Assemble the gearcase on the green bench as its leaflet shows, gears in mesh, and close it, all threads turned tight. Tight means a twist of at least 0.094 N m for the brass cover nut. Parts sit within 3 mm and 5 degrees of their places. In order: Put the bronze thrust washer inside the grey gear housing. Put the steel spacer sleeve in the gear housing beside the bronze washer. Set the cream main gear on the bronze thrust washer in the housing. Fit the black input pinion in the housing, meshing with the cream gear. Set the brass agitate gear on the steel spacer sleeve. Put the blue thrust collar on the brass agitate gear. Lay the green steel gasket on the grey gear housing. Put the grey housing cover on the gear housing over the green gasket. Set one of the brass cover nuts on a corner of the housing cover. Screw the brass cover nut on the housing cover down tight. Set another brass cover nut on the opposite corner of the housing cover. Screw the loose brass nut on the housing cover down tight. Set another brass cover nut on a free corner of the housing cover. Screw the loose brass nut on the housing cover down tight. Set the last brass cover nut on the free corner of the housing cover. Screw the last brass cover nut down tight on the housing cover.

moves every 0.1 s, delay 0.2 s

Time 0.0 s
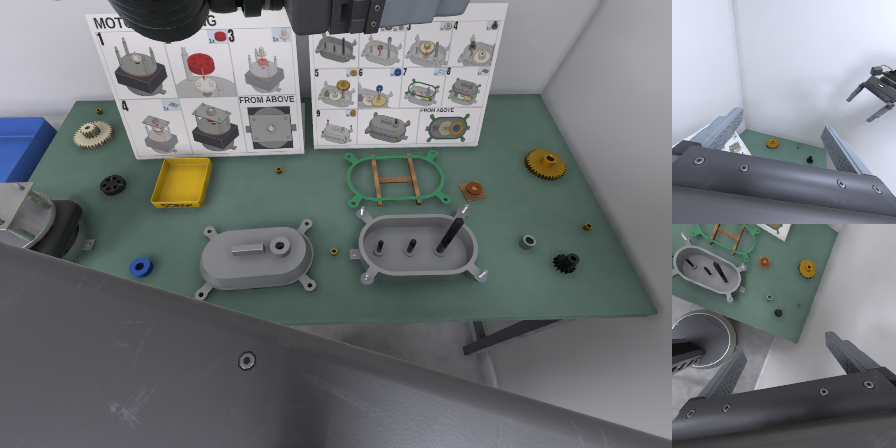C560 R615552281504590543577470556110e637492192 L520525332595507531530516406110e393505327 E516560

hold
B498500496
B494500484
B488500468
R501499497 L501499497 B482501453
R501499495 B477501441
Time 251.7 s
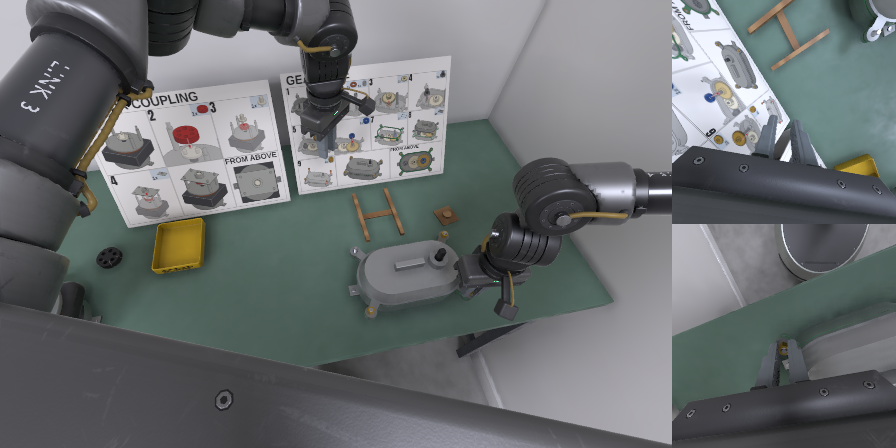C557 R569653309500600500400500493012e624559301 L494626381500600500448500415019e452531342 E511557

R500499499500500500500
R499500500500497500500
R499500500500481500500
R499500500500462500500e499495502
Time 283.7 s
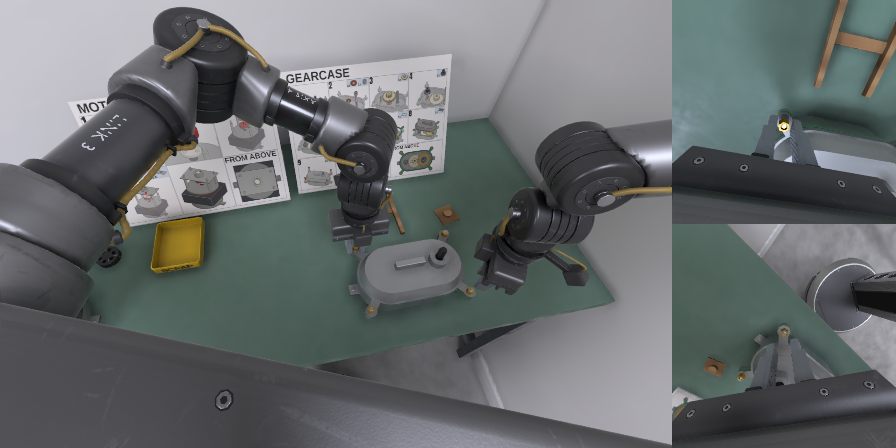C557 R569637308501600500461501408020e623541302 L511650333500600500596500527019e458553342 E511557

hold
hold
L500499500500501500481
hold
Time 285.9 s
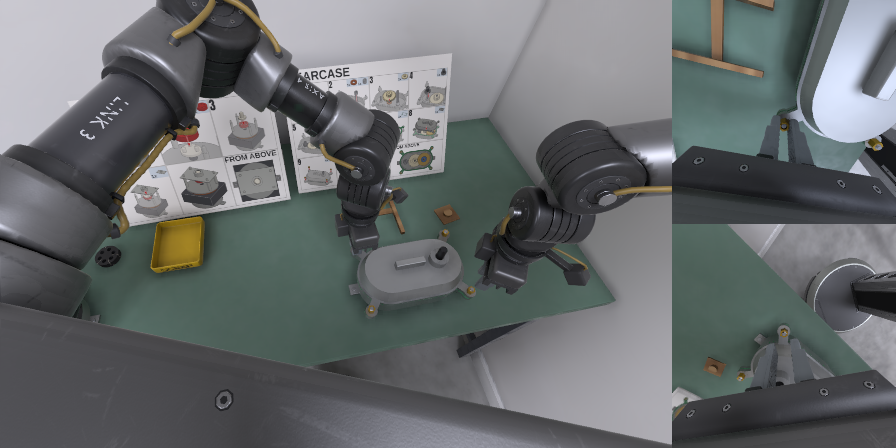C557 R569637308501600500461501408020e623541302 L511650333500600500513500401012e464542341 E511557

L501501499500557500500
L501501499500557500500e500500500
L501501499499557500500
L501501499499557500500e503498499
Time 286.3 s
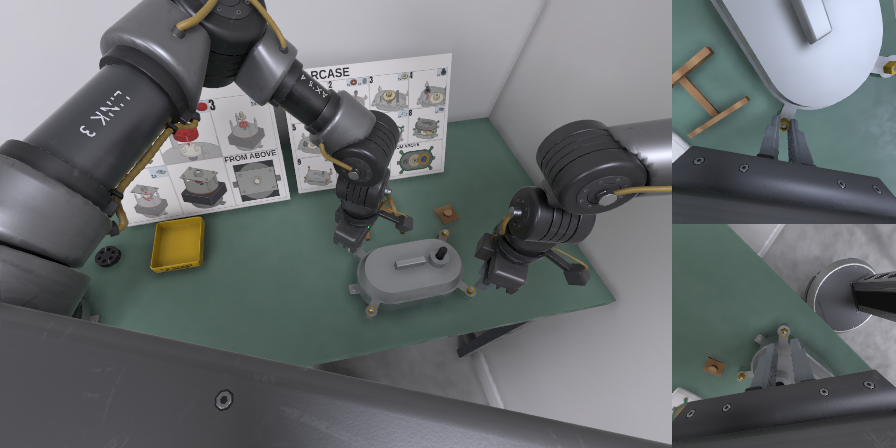C557 R569637308500600500461501408020e623541302 L511650333500600501432500426012e466538340 E511557

L501501499500546500500
L500501499500525500500
hold
hold
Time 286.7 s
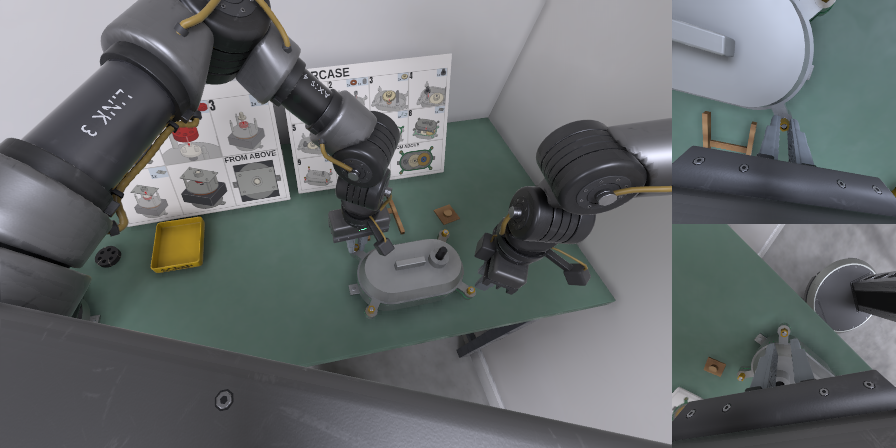C557 R569637308500600500461501408020e623541302 L511651333500600500402500481012e467538339 E511557

hold
L500500499500500500510
L500500499499500500507
hold
L500500500500499500500
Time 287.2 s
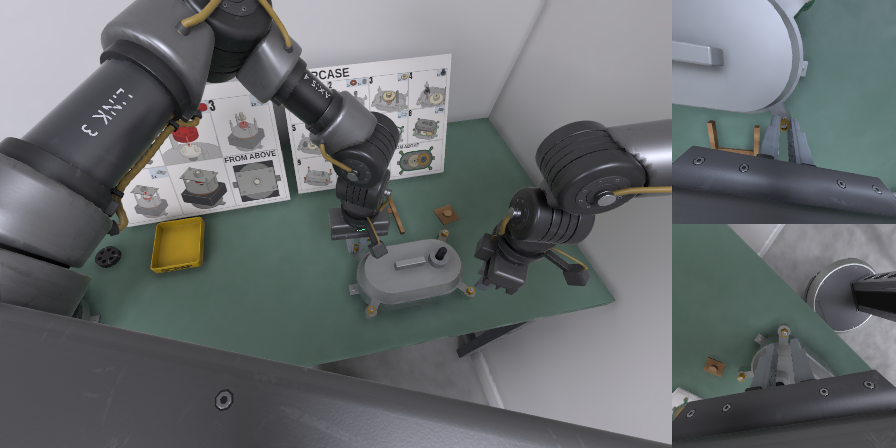C557 R569637308500600500461501408020e623541302 L511651333500600501401500488012e467537339 E511557

L500500500500487500500
L500500500500466500500
L500500500500448500500
L499500500501441500500
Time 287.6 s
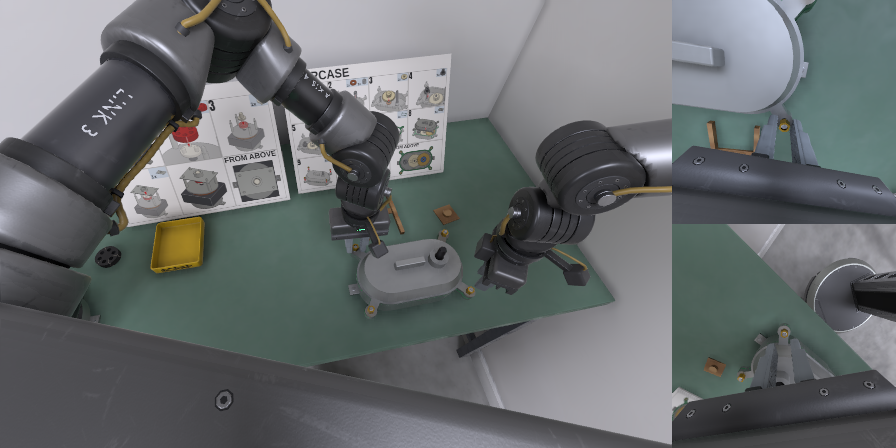C557 R569637308500600500461501408020e623541302 L511651333500600500401500484019e467538339 E511557

L499500500500440500500
L500500500500441500500
L500500500500441500500
Re499500500 L500500500500441500500e495511502
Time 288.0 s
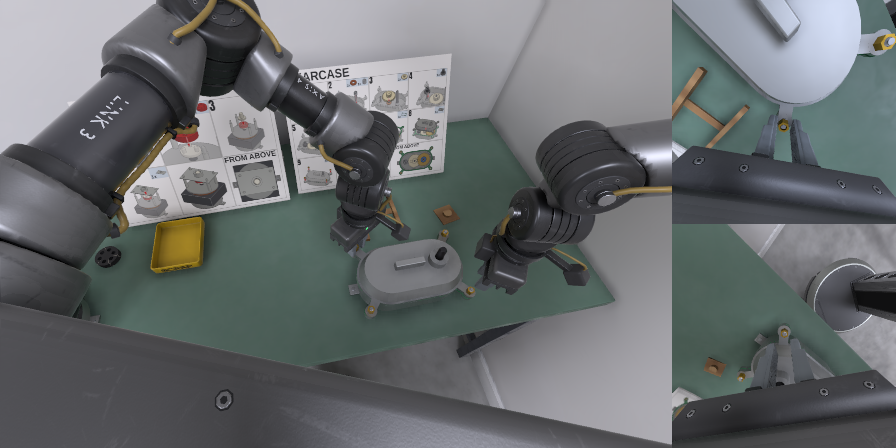C557 R569637308500600500461501408020e623541302 L511651333500600500438500421019e463543341 E511557

L500501500500440500500
L500500500500440500500
L500500499500440501500
L500500500500440501500
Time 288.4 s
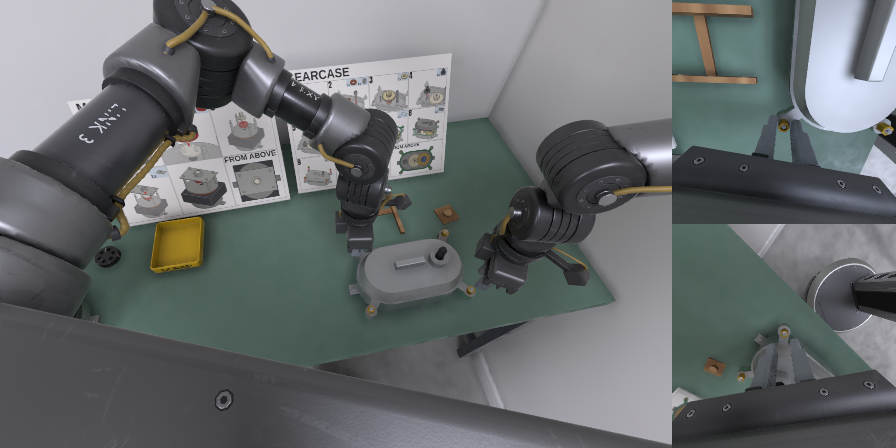C557 R569637308500600500461501408020e623541302 L511650333500600500513500401019e460548342 E511557

L500500500500441500500
L500500500500441500500
L500500499500440500500e496511500
L500500500500441500500e500501500
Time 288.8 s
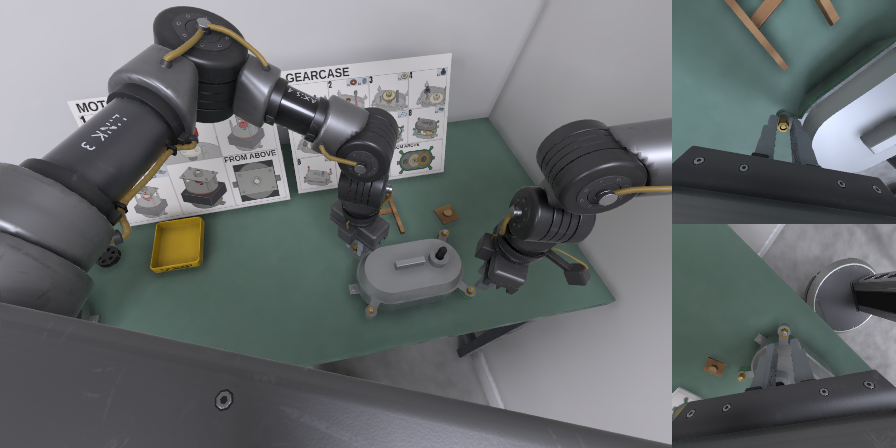C557 R569637308500600500461501408020e623541302 L511650333500600500581500441019e458554342 E511557

L499500500500441500500
L500500500500440501500e500498500
L500500499500440501500e503498499
L500500500500441500500
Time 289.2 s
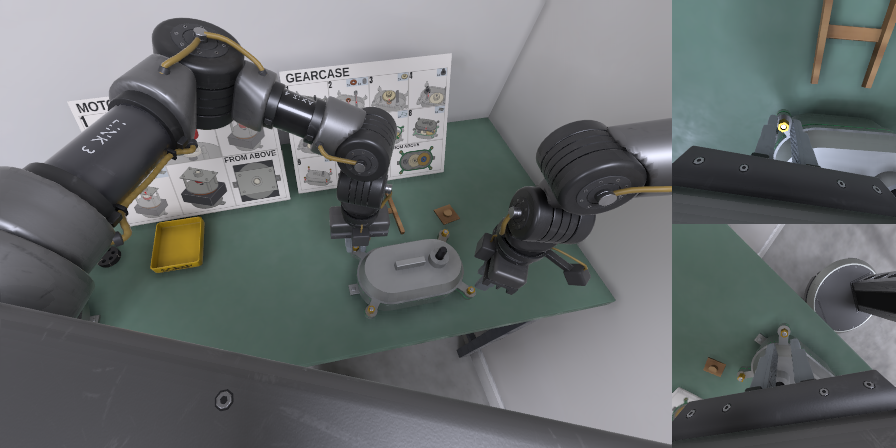C557 R569637308500600500461501408020e623541302 L511650333500600500599500517019e456556342 E511557

L500500500500441500500e501499500
L499501500500440500500e501501500
L500499500500440500500e503497500
L500499499500440500500e501499500
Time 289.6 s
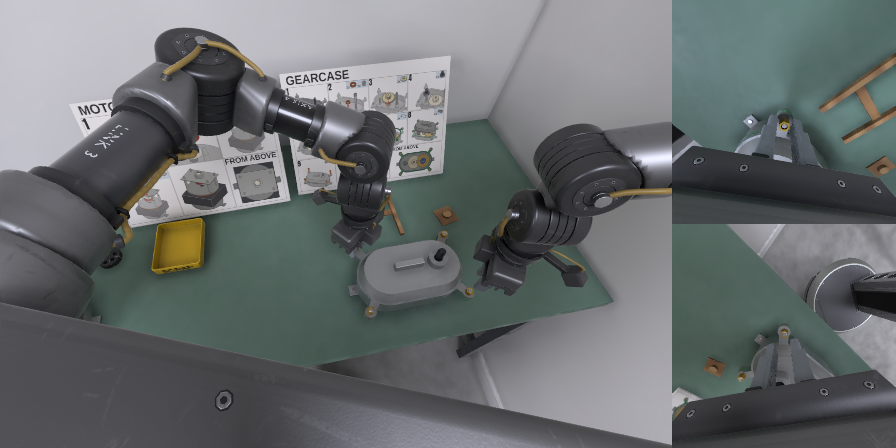C557 R569638308500600500461501408020e623542302 L510652333500600500556500583019e456558342 E511557

L500500500500440500500
L500499500500440500500e501500500
L499500500500452500500e502497500
L500500500500473500500
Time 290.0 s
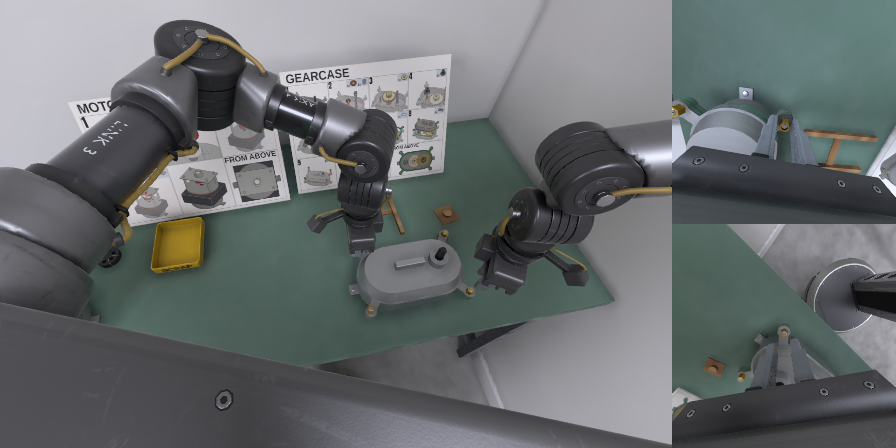C557 R569637309500600500461501408020e623541302 L511651333500600500469500595019e456557342 E511557

hold
hold
hold
L500500500500501500481
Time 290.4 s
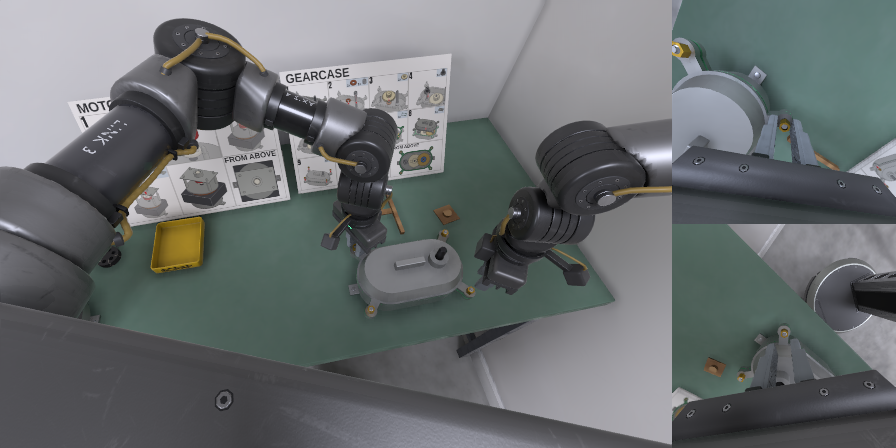C557 R569637308500600500461501408020e623541302 L511651333500600500439500579019e457556342 E511557

hold
L500500500500500500500
hold
hold
hold
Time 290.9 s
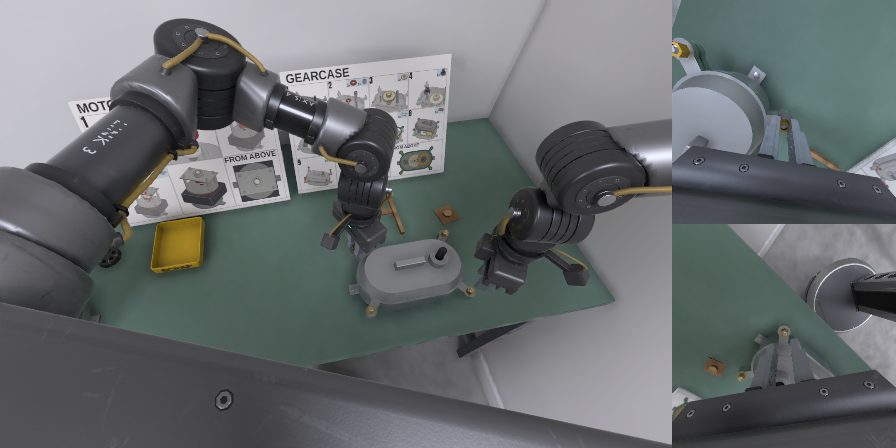C557 R569637308500600500461501408020e623541302 L511651333500600500440500580012e457556342 E511557

L500500499500504500500
L500500499500523500500
L500500499500543500500e503490500
L500500499500556500500
L500500499500559500500e507485499
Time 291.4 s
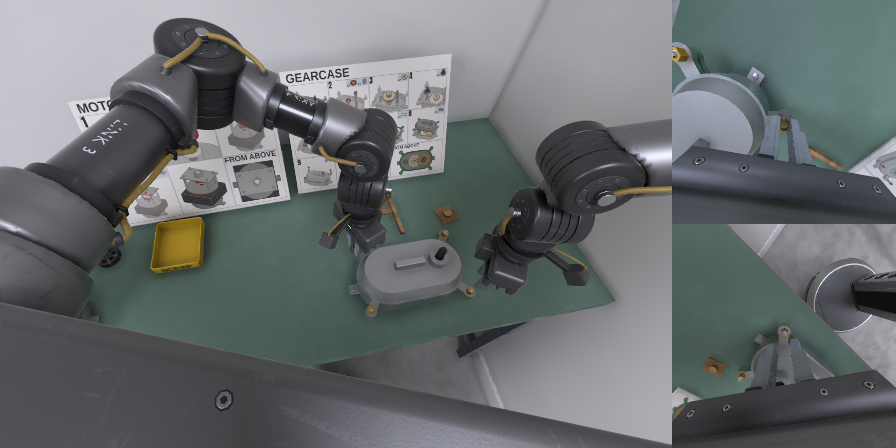C557 R569637308500600500461501408020e623541302 L511651333500600500448500585012e457555342 E511557

L500500499500560500500
L500500500500560500500
L500500500500560500500e508485498
L500500500500560500500
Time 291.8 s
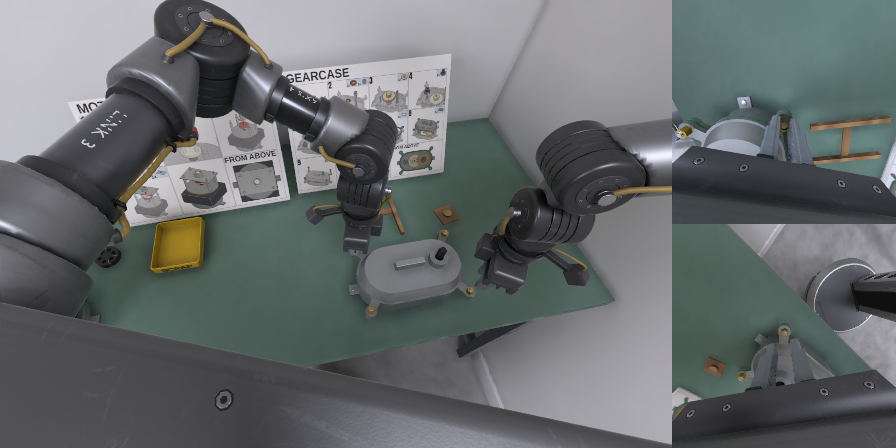C557 R569637308500600500461501408020e623541302 L511651333500600500522500597012e459551342 E511557

L500500500500560500500
L500500500500559500500
L500500500500559500500e510486496
L500500500500559500500
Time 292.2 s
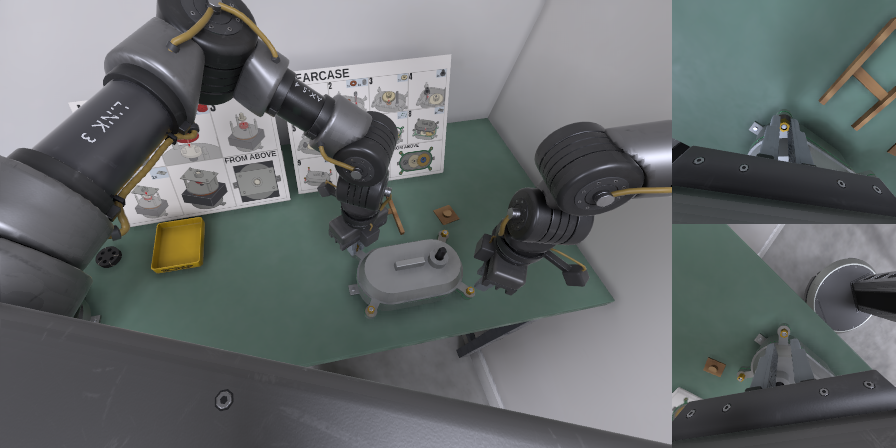C557 R569637309500600500461501408020e623542302 L511651333500600500586500551012e462545341 E511557

L500500500500560500500e507491497
L500500500500560500500e503496499
L500500500500559500500e500500500
L500500500500559500500
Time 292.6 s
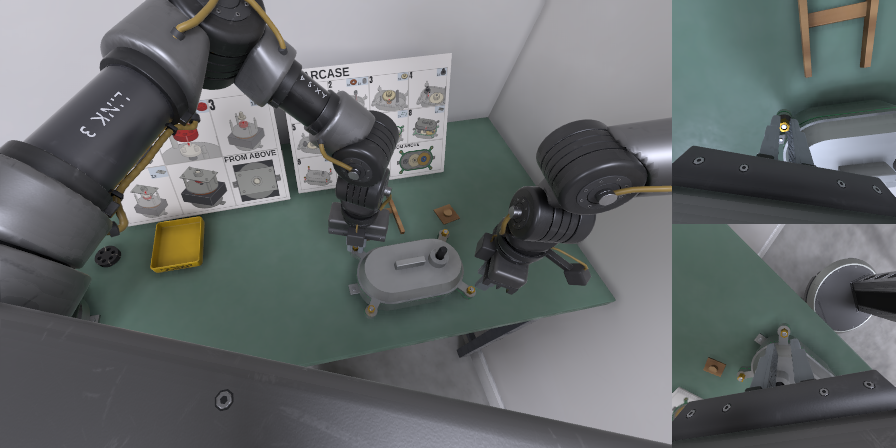C557 R569637309500600500461501408020e623541302 L510651333500600500596500473012e465540340 E511557

L501500500500560500500e500501500
L501500500500560500500e501500500
L501500500500560500500e496503502
L501500500500560499500
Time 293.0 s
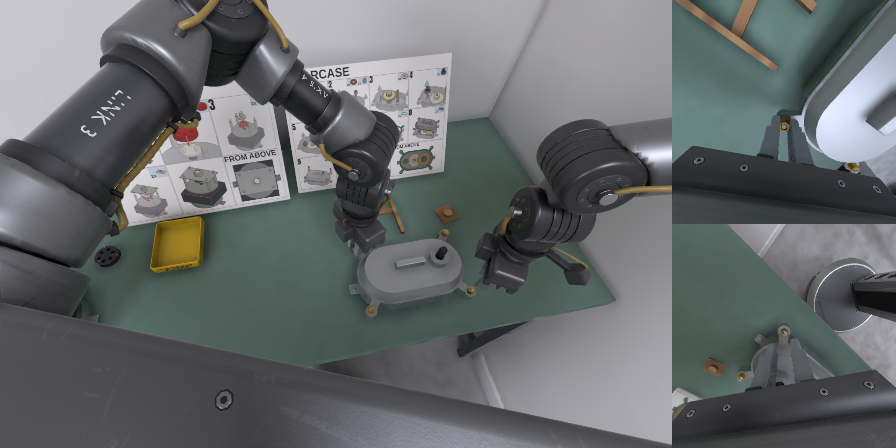C557 R569636308500600500461501408020e623541302 L510650333500600500548500412012e466539340 E511557

L501500500500560499500e499497500
L501500499500560500500e500500500
L501500499500559500500
L501500499500560500500e498502501
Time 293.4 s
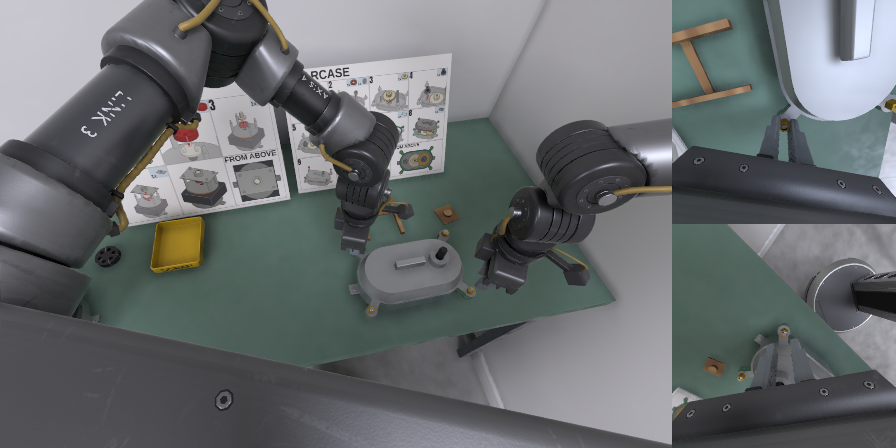C557 R569637308500600500461501408020e623541302 L511651333500600500469500405012e466539340 E511557

L501500499500560500500
L500500499499556500500
L500500499499538500500
hold
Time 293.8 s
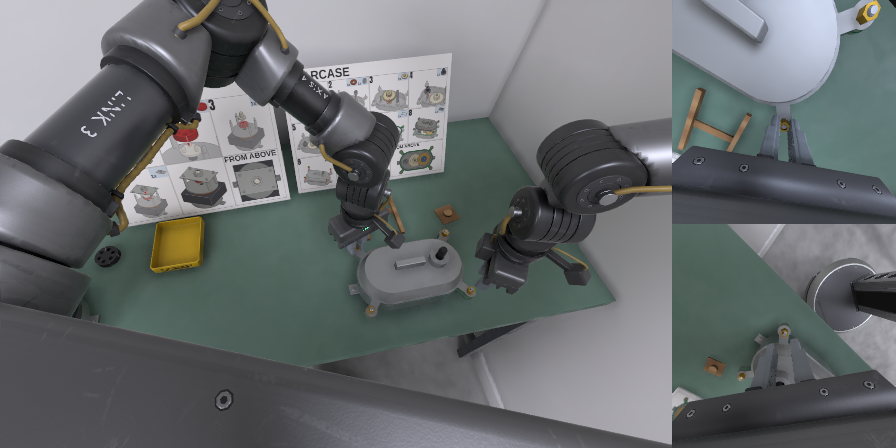C557 R569636308500600500461501408020e623541302 L511651333500600501406500465012e467538339 E511557

hold
hold
L500500499500500500510
L500500499500500500507
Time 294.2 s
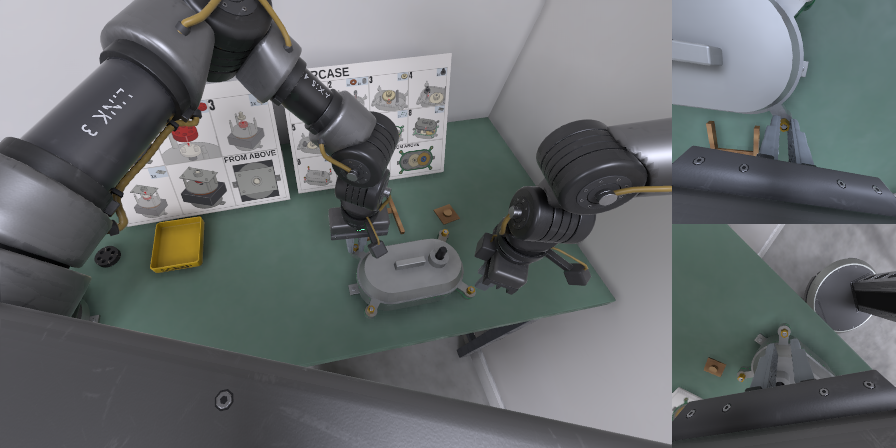C557 R569637308500600500461501408020e623541302 L510651333500600500401500488012e467537339 E511557

hold
hold
L500500500500496500500
L500500501500477500500
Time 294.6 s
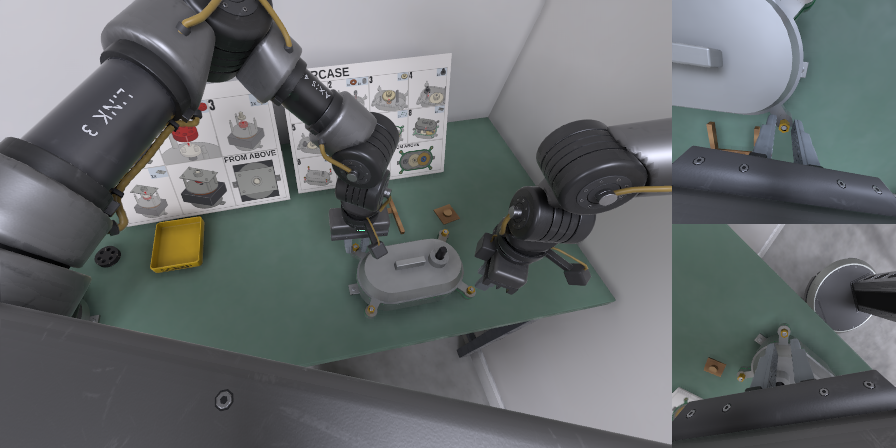C557 R569637308500600500461501408020e623541302 L511651332500600500401500488021e467537339 E511557

L500500500500456500500
L500500500500443500500
L499500500500441500500
L499500500500441500500
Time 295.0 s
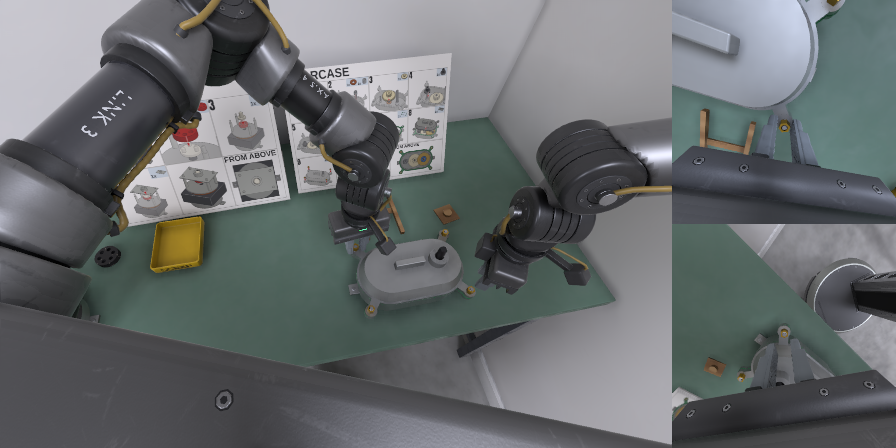C557 R569637308500600500461501408020e623541302 L511651333500600500408500461019e466539340 E511557

L500500500500441500500
Re500501500 L500500500500441500500e494511502
L500500500500440500500
L500500500500440500500
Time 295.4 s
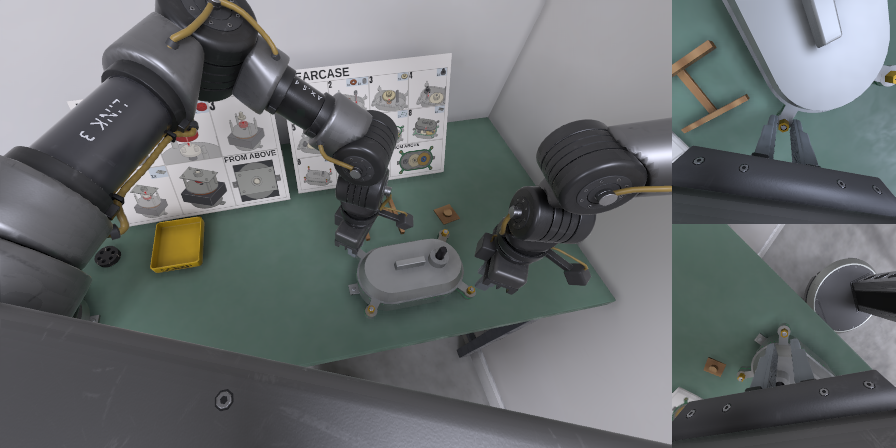C557 R569637308500600500461501408020e623541302 L511651332500600500464500407019e462545341 E511557

L500500499500440500500
L500500500500440501500
L500500500500440501500
L500500500500441500500
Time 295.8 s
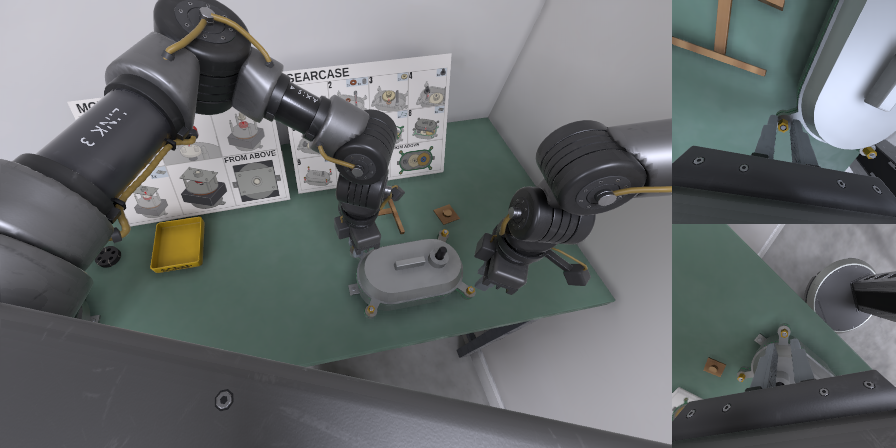C557 R569637308500600500461501408020e623541302 L511651333500600500551500414019e459552342 E511557

L500500500500441500500e496512500
L500500500500441500500e498507500
L500500499500441500500e501499500
L500500499500440500500
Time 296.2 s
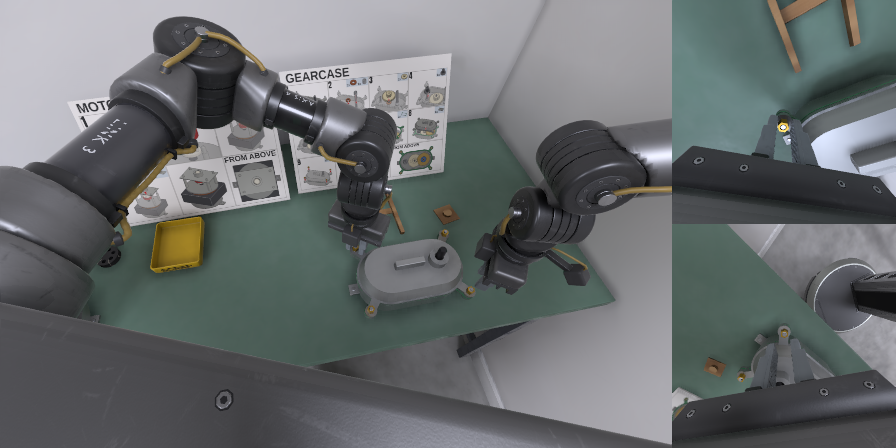C557 R569637308500600500461501408020e623541302 L511651333500600500595500468019e457556342 E511557

L500499500500440500500e501499500
L500500500500440500500e500499500
L500500500500440501500e500498500
L500500499500440500500e501499500
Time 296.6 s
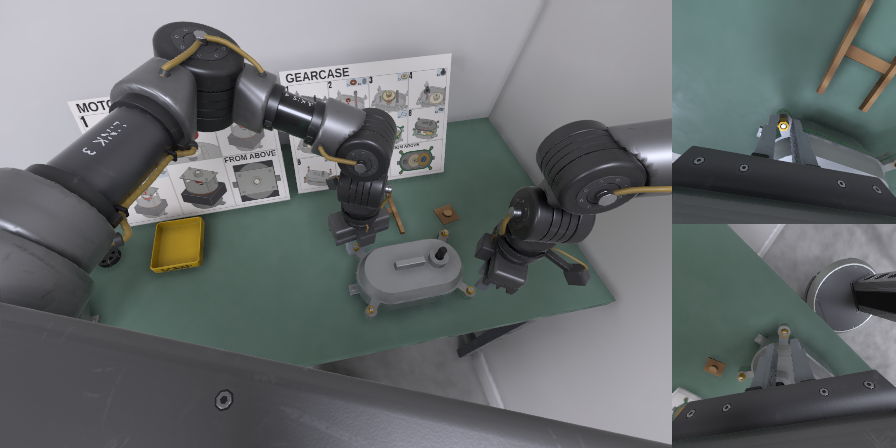C557 R569637308500600500461501408020e623541302 L511651332500600500589500546019e456557342 E511557

L500500500500440500500
L500499500500441500500e500499500
L499501500499441500500e501500500
L500499500500440500500
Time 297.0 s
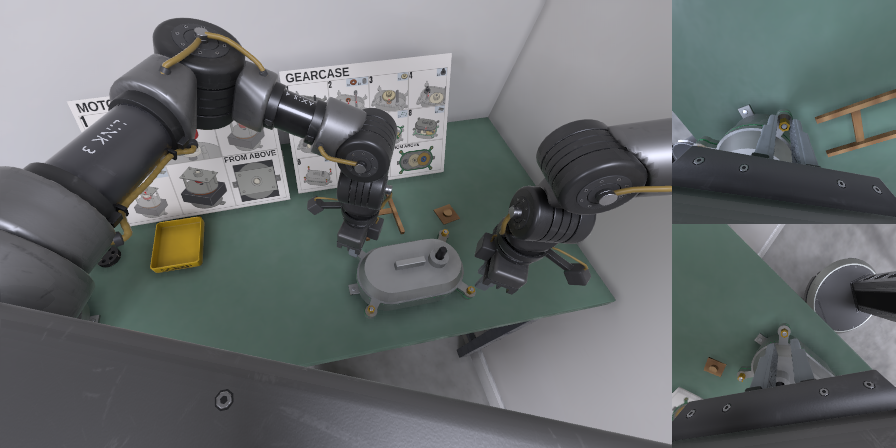C557 R569637309500600501461501408020e623541302 L511651333500600500528500596019e457556342 E511557

L500500500500443500500e501499500
L500500500500462500500
hold
hold
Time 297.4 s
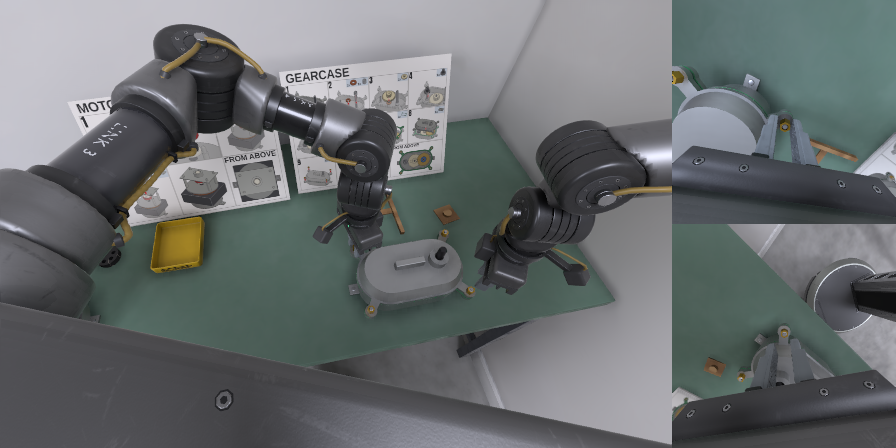C557 R569637308500600500461501408020e623541302 L511651332500600500451500587019e457557342 E511557

hold
L499500499500500500481
hold
L500500500
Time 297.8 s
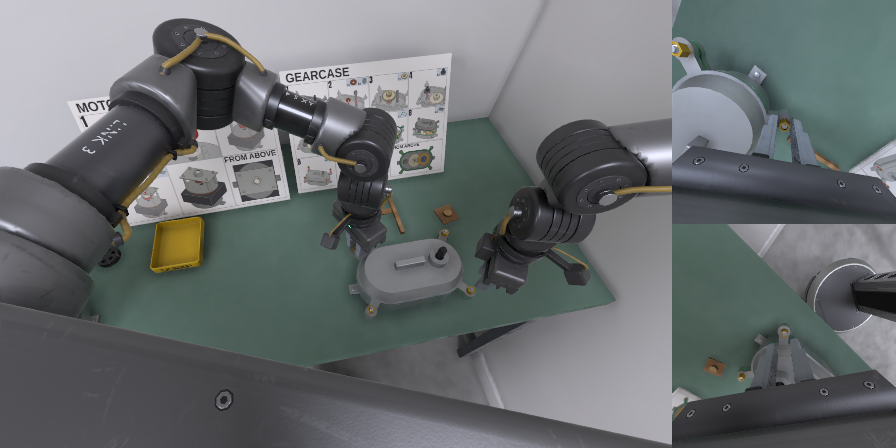C557 R569637308500600500461501408020e623541302 L511651333500600500440500580019e457556342 E511557

hold
L501500500500504500500
L501500500500523500500e503493500
L501500500500543500500
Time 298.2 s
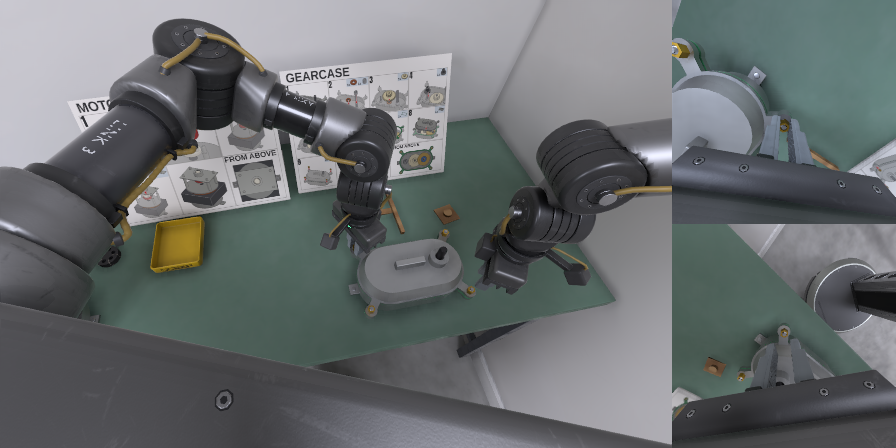C557 R569637309500600500461501408020e623541302 L511651333500600500440500580012e457556342 E511557

L501500500500556500500e506485499
L501500500500560500500
L501500500500560500500
L501500499500560500500e508485499
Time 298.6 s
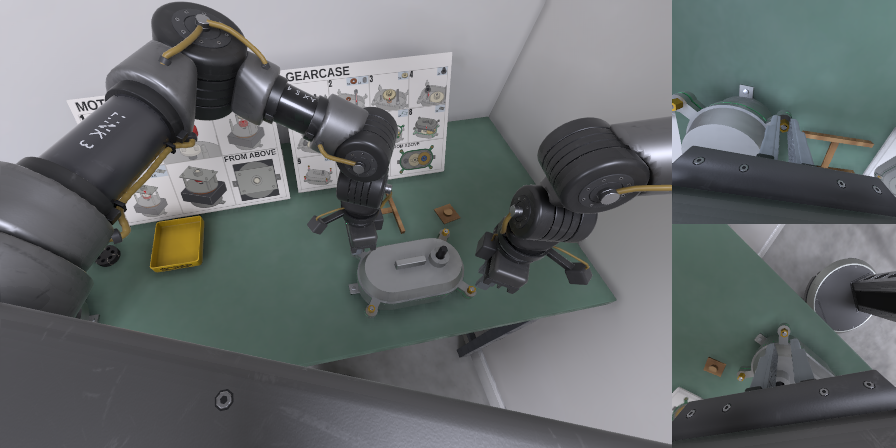C557 R569636309500600500461501408020e623541302 L511650333500600500492500600012e458552342 E511557

L501500499500560500500
L501500499500559500500
L501500499500559500500
L501500499500559500500e509485497
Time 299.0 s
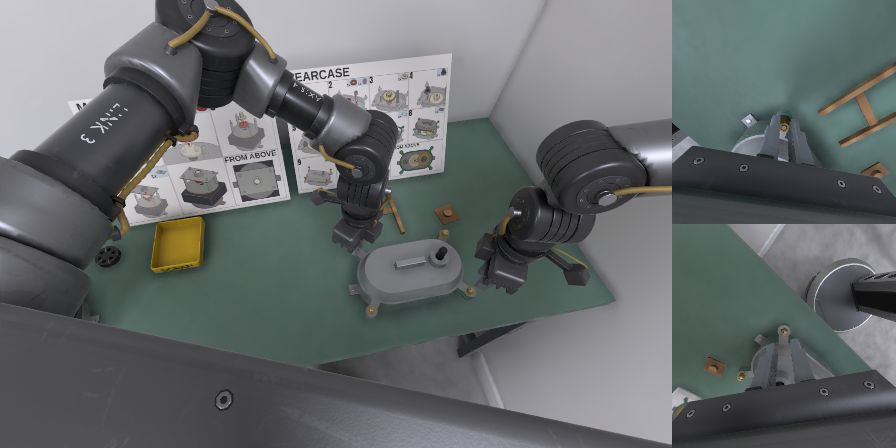C557 R569637308500600500461501408020e623541302 L511651333500600500567500574012e461547342 E511557

L501500499500560500500
L500500499500560500500
L500500499500559500500e505494498
L500500499499559500500
